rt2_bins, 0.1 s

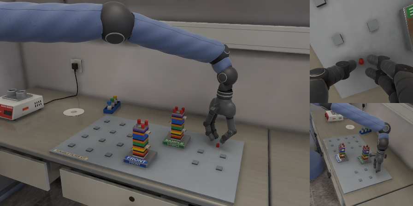R 930 -727 59, 0 2 -100, 1 100 2, 18, tips 0 -21 176, 15 20 178, -15 19 178. Base. Camera 76 -1228 552, 65 68 -34, 73 -68 2

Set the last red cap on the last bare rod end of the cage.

0 128 129 123 128 128 128 224 128 128 128 128 128 128 128 128 128 128 128 128
